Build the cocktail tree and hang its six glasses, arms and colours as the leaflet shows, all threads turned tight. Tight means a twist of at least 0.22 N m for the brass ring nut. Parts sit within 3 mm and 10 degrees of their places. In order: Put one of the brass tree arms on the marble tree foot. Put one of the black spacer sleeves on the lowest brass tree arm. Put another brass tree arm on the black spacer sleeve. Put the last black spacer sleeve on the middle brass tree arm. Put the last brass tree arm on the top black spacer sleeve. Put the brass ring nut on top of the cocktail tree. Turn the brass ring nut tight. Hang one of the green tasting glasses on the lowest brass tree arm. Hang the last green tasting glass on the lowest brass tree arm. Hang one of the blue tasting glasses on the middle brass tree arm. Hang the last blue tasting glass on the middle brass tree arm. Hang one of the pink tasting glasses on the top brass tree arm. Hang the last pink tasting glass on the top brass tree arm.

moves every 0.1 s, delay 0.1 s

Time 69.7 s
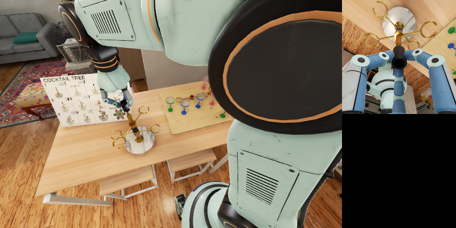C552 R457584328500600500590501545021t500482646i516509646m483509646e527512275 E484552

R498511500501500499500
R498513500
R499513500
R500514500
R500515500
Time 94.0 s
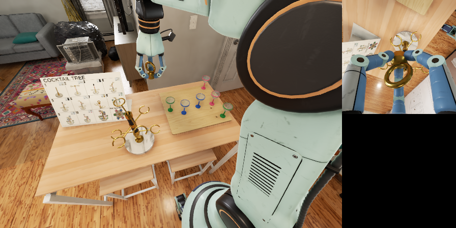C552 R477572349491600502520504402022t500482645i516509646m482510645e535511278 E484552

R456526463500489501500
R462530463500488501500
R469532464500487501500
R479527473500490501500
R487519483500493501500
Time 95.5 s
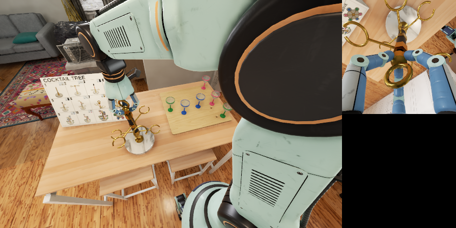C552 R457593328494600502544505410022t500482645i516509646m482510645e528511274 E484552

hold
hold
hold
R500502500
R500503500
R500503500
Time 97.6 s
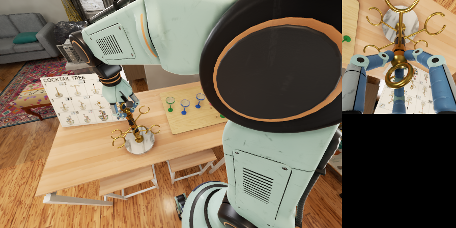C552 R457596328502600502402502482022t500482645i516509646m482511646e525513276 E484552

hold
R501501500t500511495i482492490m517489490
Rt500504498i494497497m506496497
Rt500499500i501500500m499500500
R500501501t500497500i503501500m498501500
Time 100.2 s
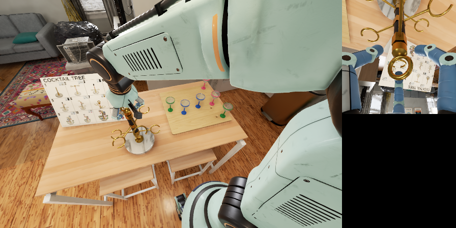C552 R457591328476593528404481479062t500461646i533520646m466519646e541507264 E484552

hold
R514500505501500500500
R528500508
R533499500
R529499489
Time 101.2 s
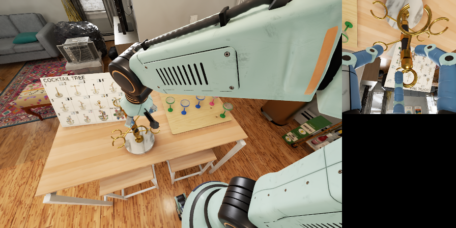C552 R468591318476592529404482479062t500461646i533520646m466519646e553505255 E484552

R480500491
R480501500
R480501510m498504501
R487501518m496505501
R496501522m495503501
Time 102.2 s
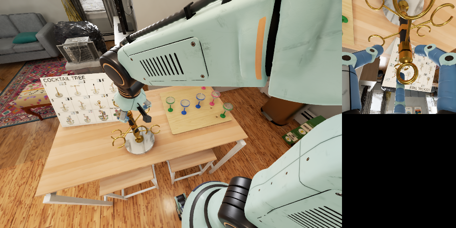C552 R466592325475593529404481478066t500461646i533520646m462524647e549505258 E484552

R510500482m501494500
R500500480m504495499
R491500481m506496499
R484500487m508497499
R479501495m507498499
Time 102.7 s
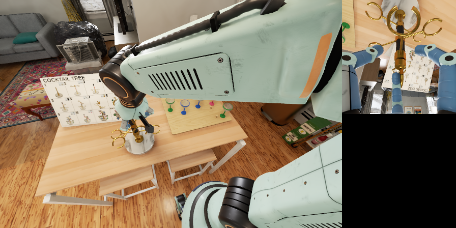C552 R465591316476592529404481479063t500461646i533520646m462512646e551505256 E484552

R479502506m507505500
R482502514m503508501
R490501521m499510501
R501501523m495507501
R512501518m494504501
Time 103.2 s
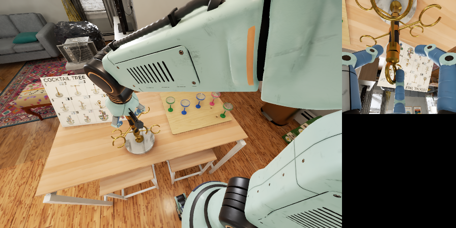C552 R460592323476593529404482478059t500461646i533520646m472521646e545506261 E484552

R518500511m493502501
R520500501m494501501
R519500492m494497501
R514500485m496494500
R506500480m499492500
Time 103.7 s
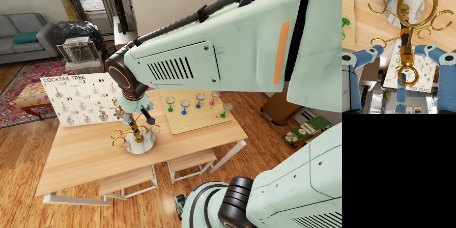C552 R468592323475593529404481478067t500461646i533520646m463527647e550505258 E484552

R495500480m503492499
R487500484m506494499
R481500492m508497499
R477501501m508503500
R480502511m506506500
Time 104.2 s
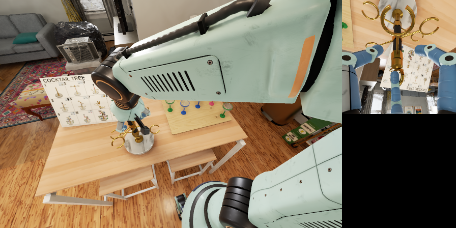C552 R463592316476592529404481479061t500461646i533520646m464511646e550505257 E484552

R486503518m504509501
R496501521m498507501
R506500520m495508501
R516501514m492504501
R521500506m494502501
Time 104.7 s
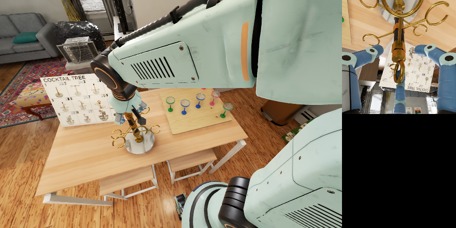C552 R462592325476593529404481478061t500461646i533520646m471524646e546506260 E484552

R520500496m495501501
R516500487m497498500
R508500482m499495500
R501500480m502493499
R499499486m504491499
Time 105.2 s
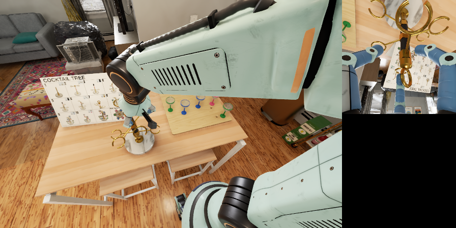C552 R468592319476593529404481479067t500461646i533520646m460523647e552505256 E484552

Rm506494499
R499500498m506496499
Rm505499499
Rm504500500
Rm503501500
R495500498m503502500
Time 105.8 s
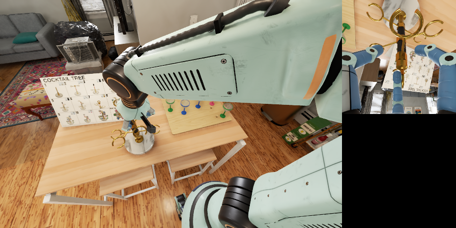C552 R468592317476593529404481479061t500461646i533520646m466515646e553505255 E484552

R486500494m502503500
R480501496m501505501
R478501503m499507501
R481501512m498508501
R489501520m495507501
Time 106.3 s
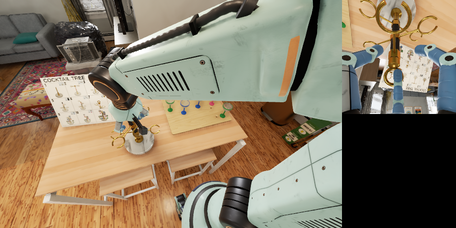C552 R460592317476592529404481479058t500461646i533520646m472518646e547506260 E484552

R500501522m494504501
R510500519m494502501
R517500511m494501501
R520500503m495500501
R519500496
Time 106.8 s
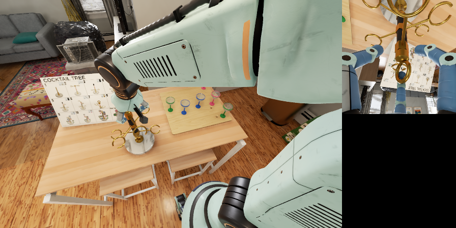C552 R464592325475593529404481478064t500461646i533520646m467526647e547506259 E484552

R515500490m497494500
R509500488m501494499
R504500490m503492499
R505500494m505493499
R511500499m506493499
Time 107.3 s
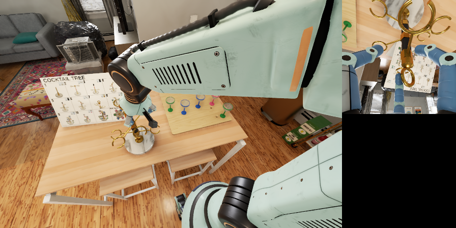C552 R469593321476593529404481479066t500461646i533520646m460522647e552505255 E484552

R510500508m507496499
R500499521m503500499
R487500525m501502500
R477501520
R471500509
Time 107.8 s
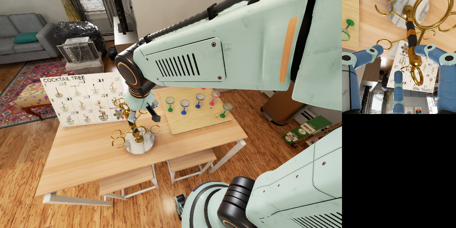C552 R470592328476593528404481479061t500461646i533520646m467518646e549505258 E484552

R469499497m499501500
R476499493
R488500496
hold
hold
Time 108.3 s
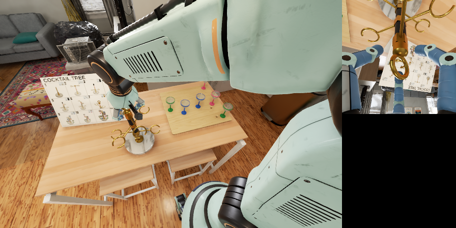C552 R457592328476593529404482479062t500461646i533520646m466519646e541507264 E484552

hold
R500499501498499498500t500511500i490494500m510494500
R499497501496498496500
R497496503493497493500t500511500i490494500m510494500
R496494503491496491500i496497500m505498500
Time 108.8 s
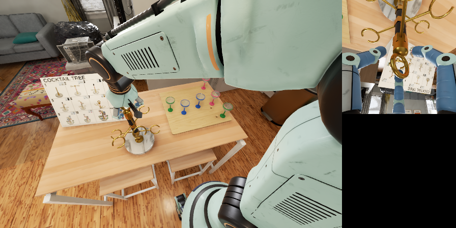C552 R457592328479595524404485477044t500471646i526515647m474515647e538508266 E484552

R496494503489495489500t500505499i493496498m507496498
R496494503489495490500t500504500i496498500m504498500
R497495503492497493500t500504500i496498500m504498500
R499497501495498496500t500501500i498499500m502499500
R500499501497498497500t500509497i488493495m512493495
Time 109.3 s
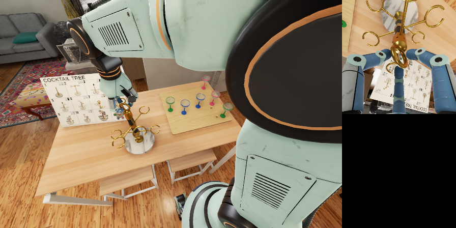C552 R456588329494600507404496472029t500478646i519511646m481511646e528511274 E484552

R499499501497499497500t500503499i496497498m504498498
R499499501497499497500t500507497i491495496m509495496
R499499501497499498500t500496502i506503503m494503503
R499499500498499498500
R499499501i507504504
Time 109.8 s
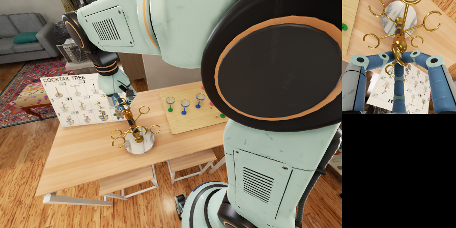C552 R455588330498600501405499470014t500484644i512507644m488507643e525513276 E484552

R500499500499500499500i503502501
R500499500499501500500
R500500501500508500500
R501500501500516500500
R502500501500525500500
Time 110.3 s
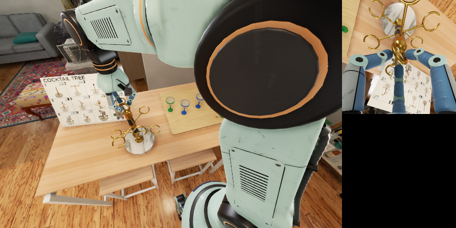C552 R455588330500600500403500477026t500479646i518511646m482510646e524514277 E484552

R503500502500534500500
R504500502500542501500
R504500501500548501500i499500500
R505500500499551500500i497500500
R505500500499551500500
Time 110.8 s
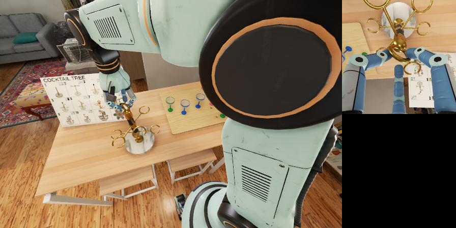C552 R457588331500600501413499549028t500479646i521510647m482510646e525513277 E484552

R504500499500549500500i496500499
R504500499500547500500i495501499
R503500499500540500500t500501500i494501499
R502500499500532500500
R501501499500525500500i492502498
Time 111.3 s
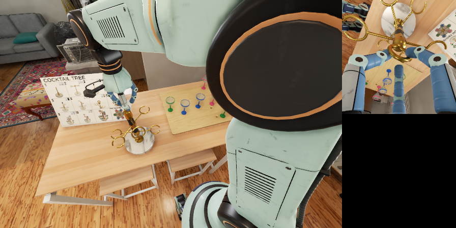C552 R459587330500600501478499598028t500478647i522509647m482510646e527512276 E484552

R501501499500519501500i492503498
R501500500500515501500i491503498
R500500500499513500500t500501500i491503498
R500501500499512500500i490504497
R500501500500512500500i489504497
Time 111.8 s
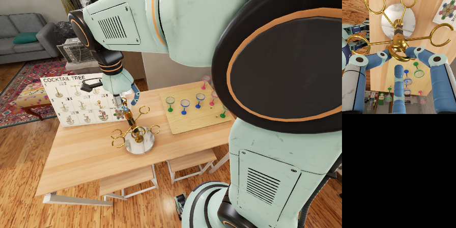C552 R460587329500600500510500600028t500479647i521509647m482510646e527512275 E484552

R500500501500509500500
R500500501500506500500i488504497
R500501501500504500500
Ri488504497
Ri487504497
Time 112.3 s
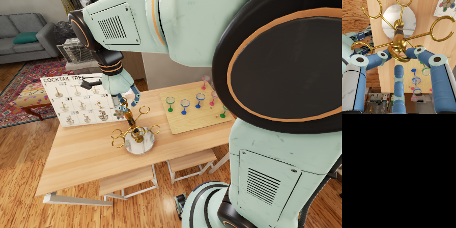C552 R460587328500600500522500598027t500479647i521510647m482510646e527512275 E484552

Ri487503496
hold
R501502501501504500500i487503496
R501503501500508500500
R501504500500510499500i486504496
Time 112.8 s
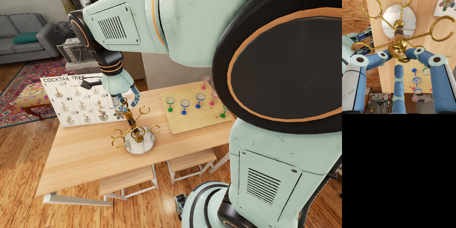C552 R460588328500600500525500597027t500480646i520510647m482510646e528512275 E484552

R501505500500510499500t500499500
R501504500500509500500
R501504500500510500500t500497501i486504496
R501504500500510499500
R500505500500510499500i485504495
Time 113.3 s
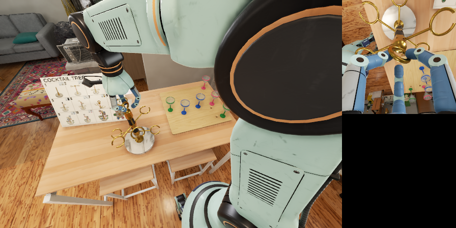C552 R460588328500600500542500591026t500481646i520510647m482510646e528512275 E484552

R500505501500510500500t500496501
R501504500500510500500t500495502
R501504500500510499500i485504496
R500504500499510499500
R500504500499510499500t500494503i484505496
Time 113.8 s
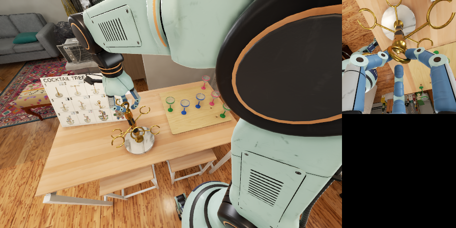C552 R460588328500600501557500582025t500481645i520510646m482510646e528512275 E484552

R500505500500510499500
R500505500500510500500t500493503i483505496
R500505500500510500500
R500505500500511499500t500492503
R499504501499510499500i481506495
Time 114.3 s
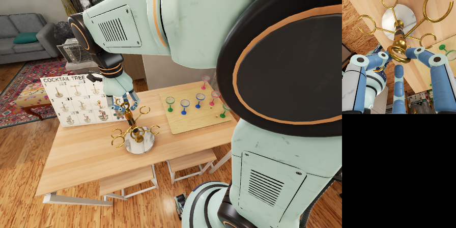C552 R460588327499600501570500572026t500481646i521510647m482510646e528511274 E484552

R499505501499506499500t500491503
Ri480506494
R500505501500502499500t500490503
Ri479507494
R500505501500501499500t500483503i484510494m495503500
R500504502500495499500t500470502i496518496m485509500
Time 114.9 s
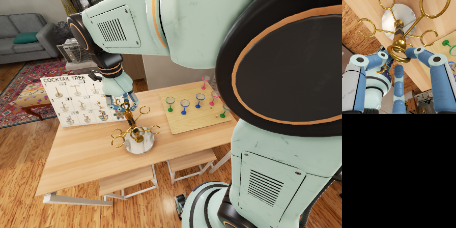C552 R460588327500600500574500567026t500481646i521509647m482510646e528512274 E484552

R499504502500488499500t500462501i505524497m479512501
R499502502500483500500t500459498i508522497m483510500
R500499502500481500500t500491498i516507501
R500498502500479500500t500508500i515495503
R499498502500478500500t500514501i511491503m499501500
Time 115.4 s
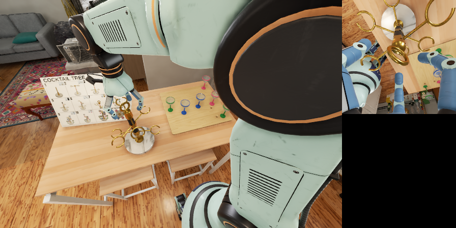C552 R460589328500600500553500585082t500442646i530532645m461522647e527512275 E484552

R495499501500481500500
R491501500500484499500t500504500i503496500
R493503499500481499500
R497505498500477500500
R500509497500476500500
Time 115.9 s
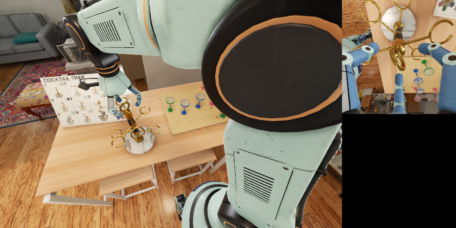C552 R457589328501600500518500598076t500454647i539523647m460523647e525513276 E484552

R501513497500476500500
R500514496500476500500
R500514494500475500500
R501511493500475500500
R501507493501477500500
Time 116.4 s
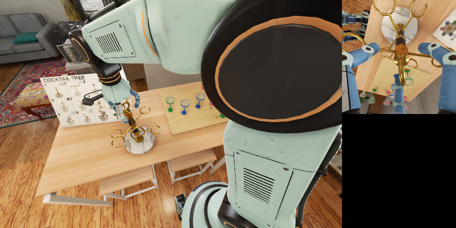C552 R457596325501600500471500596076t500454647i539523647m460523647e525513275 E484552

R501503495500486500500
R500501498500495500500
hold
R500500500
R500500500500501500500
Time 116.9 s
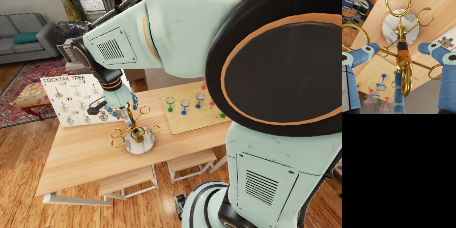C552 R457597324501600501455500589076t500454647i539523647m460523647e526512275 E484552

R500505499499505501500
R499510498499509501500
R500511499
R501509501500502500500
R503506502500500500500
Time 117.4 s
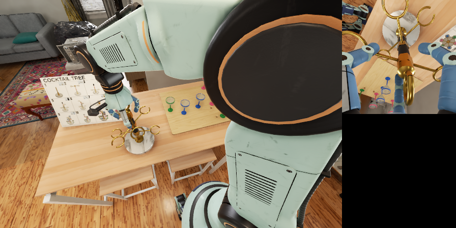C552 R457601323500600500462500593076t500454647i539523647m460523647e525513275 E484552

R504502502500498500500
hold
R501500500500498500500
R500500500
R500500501500499500500
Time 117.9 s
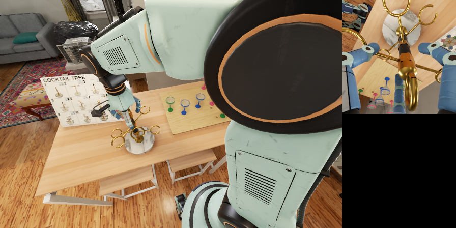C552 R458602324500600500460500592076t500454647i539523647m460523647e526512275 E484552

R500500501500499500500
R500500500500499500500
R501500500500498500500
hold
R500500500500499500500
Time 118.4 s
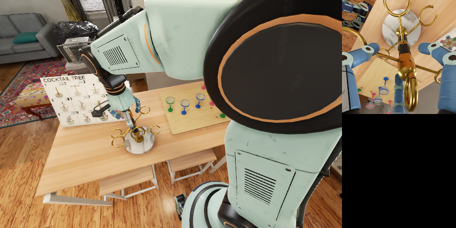C552 R459602324500600500458500591076t500454647i539523647m460523647e526512275 E484552

R500500500500499500500
R501500501500498500500
hold
R501500500500499500500
Rt500501500
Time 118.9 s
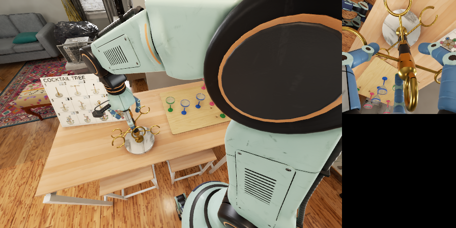C552 R459602324500600500456500590076t500454647i539523647m460523647e526512275 E484552

R500500500500498500500
hold
R500500501500498500500
R501500501
R501500501500499500500
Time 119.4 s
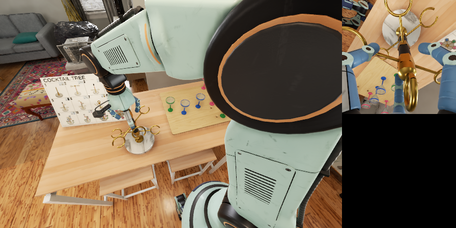C552 R459602324500600499454500589076t500454647i539523647m460523647e526513275 E484552

hold
R501500500500498500500
hold
hold
R500500500500498500500
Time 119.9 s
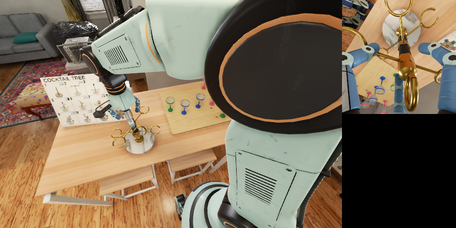C552 R459602324500600499452500588076t500454647i539523647m460523647e526512275 E484552

R498500499
R496500497
hold
hold
hold
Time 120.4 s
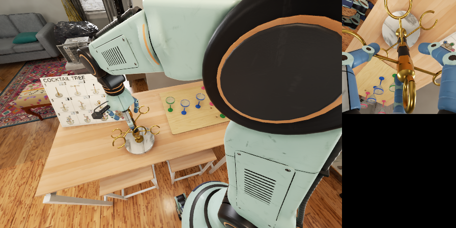C552 R458602323500600499451500587075t500455647i539523647m460523647e525513275 E484552

R500489500
R500476500
R500460499
R501449500500501500500
R504454506500503500500
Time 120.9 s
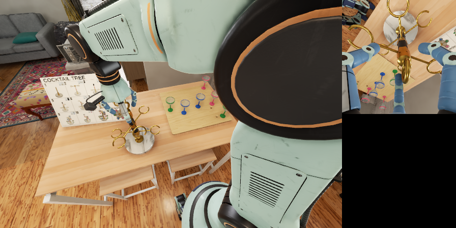C552 R458586323499600500451500587075t500455647i539523647m460523647e528511273 E484552

R509467514500505500500
R517490527500510499500
R525510539501515498500
R530524545501516496500
R532530546502516496500
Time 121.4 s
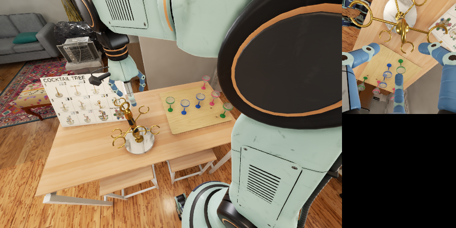C552 R466581337501600500467500595075t500455647i540523647m460523647e529512276 E484552

R532534546502517496500
R532536545503516496500
R532538544503515496500
R530539542503515496500t500499500
R528541540503514497500
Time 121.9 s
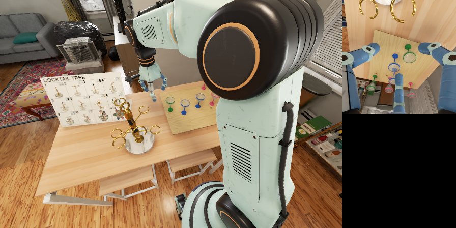C552 R485602363509600502500498600075t500455647i540523647m460523647e527519292 E484552

R527545539503513498500
R526545536503512499500
R524543533503512500500
R518533526503509500500
R511522517502505500500
